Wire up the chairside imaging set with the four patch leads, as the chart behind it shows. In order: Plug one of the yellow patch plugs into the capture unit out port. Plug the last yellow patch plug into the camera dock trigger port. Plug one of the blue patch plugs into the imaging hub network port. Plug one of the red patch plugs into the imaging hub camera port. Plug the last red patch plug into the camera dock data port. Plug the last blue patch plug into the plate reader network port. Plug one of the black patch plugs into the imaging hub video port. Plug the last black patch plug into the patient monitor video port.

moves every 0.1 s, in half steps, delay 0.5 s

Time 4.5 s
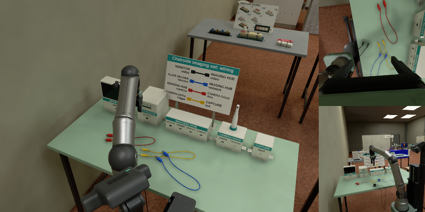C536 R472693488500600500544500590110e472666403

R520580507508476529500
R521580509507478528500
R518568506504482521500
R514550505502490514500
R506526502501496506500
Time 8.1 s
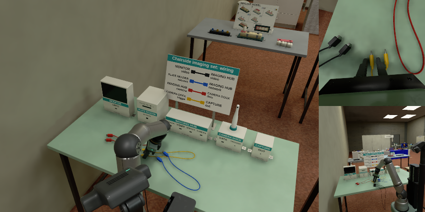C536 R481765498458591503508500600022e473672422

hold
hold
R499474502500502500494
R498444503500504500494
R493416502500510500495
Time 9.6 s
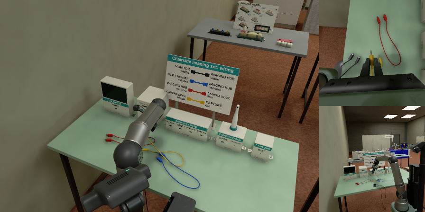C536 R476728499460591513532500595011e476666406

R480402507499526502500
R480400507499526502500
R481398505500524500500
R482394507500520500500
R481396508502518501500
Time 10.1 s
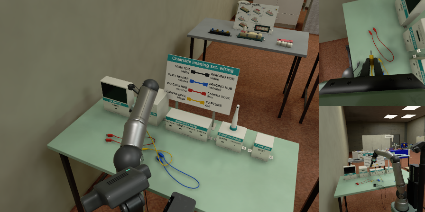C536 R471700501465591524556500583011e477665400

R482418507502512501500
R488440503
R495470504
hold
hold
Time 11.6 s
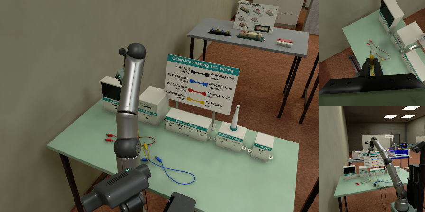C536 R463660503472590532575500566011e473672422

R529420472529500525500
R532408471532500527500
R536402467537500531500
R537400465539500532500
R537400465539500535500
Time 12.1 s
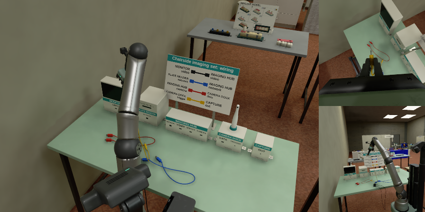C536 R464657502467587537575500566011e474671420

R537402468539500535500
R537402465537502534500
R536406467537502531500
R528422473535500530500
R522444481532500527500
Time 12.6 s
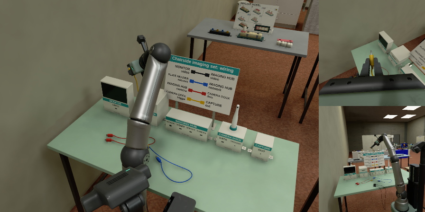C536 R474631493447559561575500566011e482666405

R512472491519500517500
hold
hold
R500502500500500500500
hold
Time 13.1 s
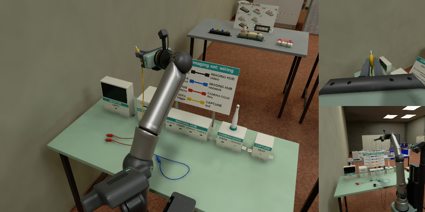C536 R483607485435517574575500566011e485664393

R500500500
hold
hold
hold
hold
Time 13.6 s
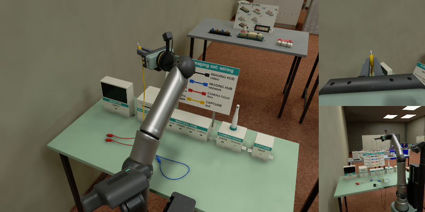C536 R484605484435509575576500566011e485664388

hold
hold
hold
hold
hold
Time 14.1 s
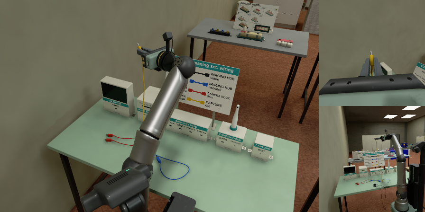C536 R484605484435509575576500566011e485664388

hold
hold
hold
hold
hold
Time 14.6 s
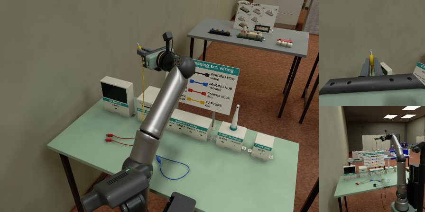C536 R484605484435509575575500566011e485664388

hold
hold
hold
hold
hold
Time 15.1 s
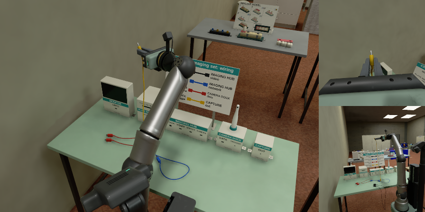C536 R484605484435509575575500566011e485664388

hold
hold
hold
hold
hold
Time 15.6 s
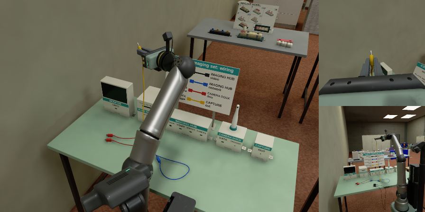C536 R484605484435509575575500566011e485664388

hold
hold
hold
hold
hold
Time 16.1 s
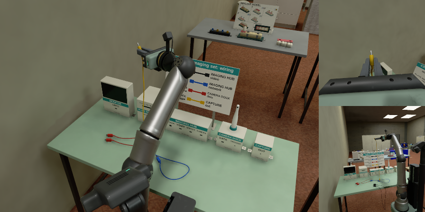C536 R484605484435509575575500566011e485664388

hold
hold
hold
hold
hold
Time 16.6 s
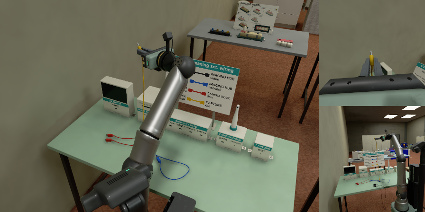C536 R484605484435509575575500566011e485664388

hold
hold
hold
hold
hold
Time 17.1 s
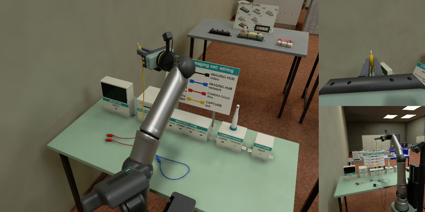C536 R484605484435509575575500566011e485664388

hold
hold
hold
hold
hold
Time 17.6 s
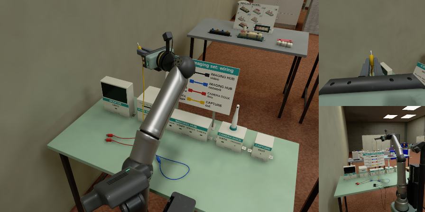C536 R484605484435509575575500566011e485664388

hold
hold
hold
hold
hold
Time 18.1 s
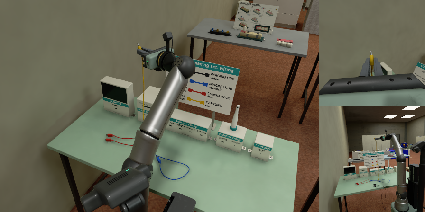C536 R484605484435509575575500566011e485664388

hold
hold
hold
hold
hold
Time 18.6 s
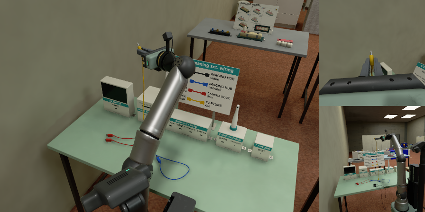C536 R484605484435509575575500566011e485664388

hold
R506500499500502500500
R530500497500510500500
R559500495500522500500
R592500492500534500500
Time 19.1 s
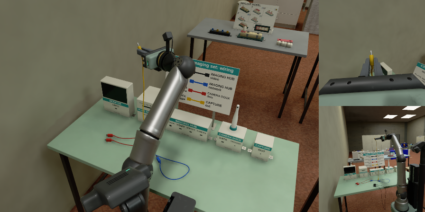C536 R484605484435509575575500566011e485664388

R614502492500542500500
R622502492500544500500
R624502492500544500500
R623500491500544500500
R622502492500544500500
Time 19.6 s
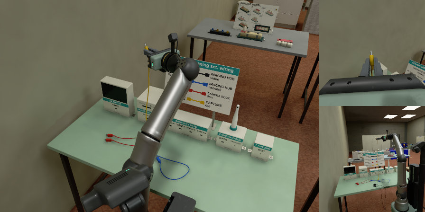C536 R493605483444509582583500556011e486664386

R619502493500544500500
R617504491500544500500
R617510489500544500500
R615522485501544498500
R607540479500544500500
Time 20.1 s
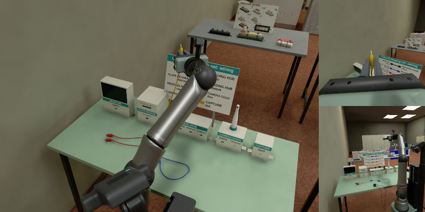C536 R526606481481509598598500519011e487664383

R593556470500540500500
R577574466500532500500
R562588465497524500500
R549594462489514504500
R541600463480504510500
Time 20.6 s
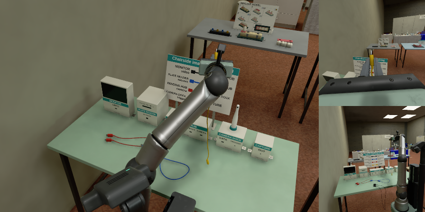C536 R559610477522509597598500478011e488664385

R539602462475500513500
R539602462472500514500
R539600462473500512500
R538602461473500512500
R538602464473500512500
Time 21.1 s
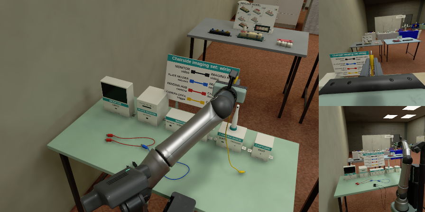C536 R577632468543514589590500457011e485664370

R540602465473500512500
R539604472472500514500
R539608479472502514500
R538610494472502514500
R538612506472500514500
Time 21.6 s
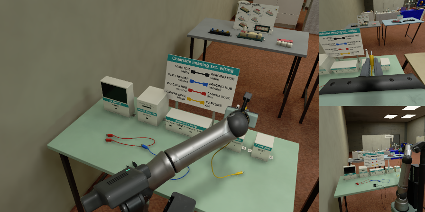C536 R588660457539541582590500457011e486664372

R536612525472500514500
R534610534472500514500
R530606546472500514500
R530604556473500512500
R530600563474500511500
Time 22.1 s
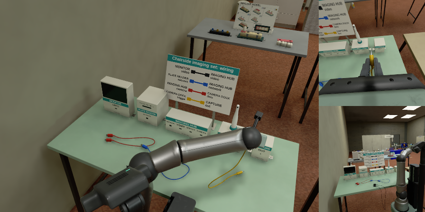C536 R598690452533565568590500456011e490664391

R533598566476500512500
R534594571483500509500
R535586572492500504500
R530562566497500500500
R526538552
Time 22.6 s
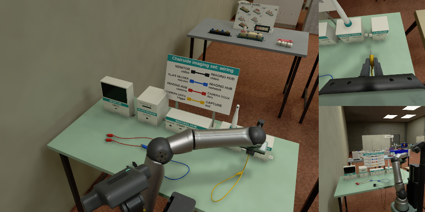C536 R607720464523585548590500457011e503674418

R514518528
hold
hold
hold
hold
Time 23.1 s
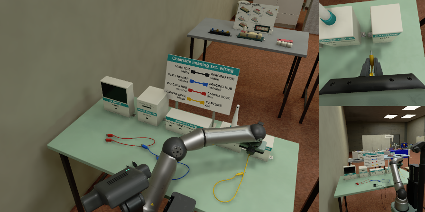C536 R616742482518591538590500457011e518690436

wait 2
R510508497
R520520493
R530530490
R536534490
R540540490e534532508
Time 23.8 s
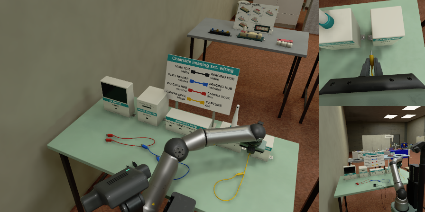C536 R617743485518591538590500457011e520692438

R541538496
R531528506
R520514510
R512506514
R509502512
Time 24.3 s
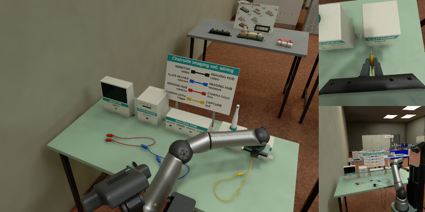C536 R623749483518591538590500457011e525696438

R506500509
R506500509
R504500508
R504500508
R504498508
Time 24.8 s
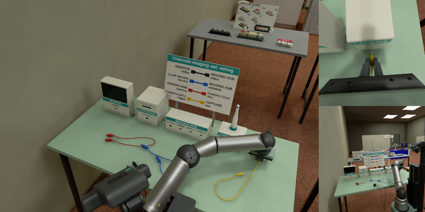C536 R631755484518591538590500457011e533704439

R504500511
R503500512501500498500
R505500514504500498500
R503500512504500498500
R505500516504500498500
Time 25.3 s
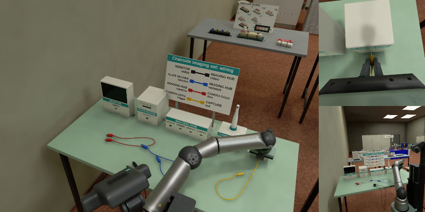C536 R632755486518591538590500457011e535706440

R507500518
R507502520505500496500
R507502518
R507502520
hold
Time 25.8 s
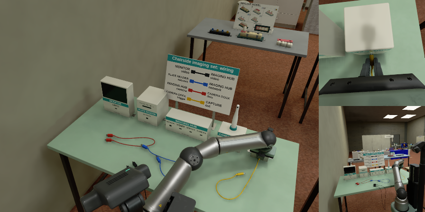C536 R633755488518591538590500457011e536707440

hold
R503502510
R499502502
R497500498
R496500499503500500515
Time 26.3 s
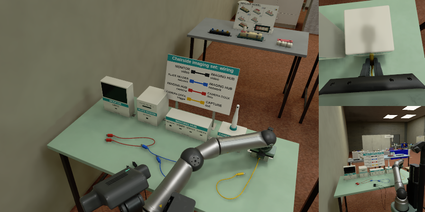C536 R634755489518590538590500456011e537708440

hold
R498500499
hold
R501498498
R499488494
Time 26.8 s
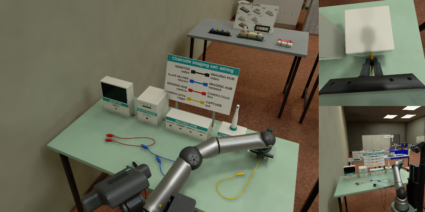C536 R634756489520589540590499456011e535706440

R494476488
R487458480
R482446474499500502500
R467438457495508504500
R450436444489518504500e442450496
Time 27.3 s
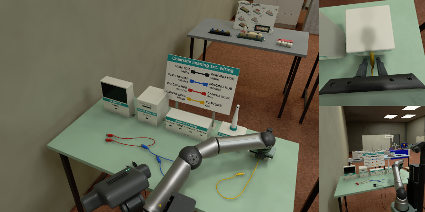C536 R633755489520589541590500456026e535706439

R437446441487524507500e429452501
R431464439486528509500
R427472437484530511500
R426474439485530513500
R425476437485528513500
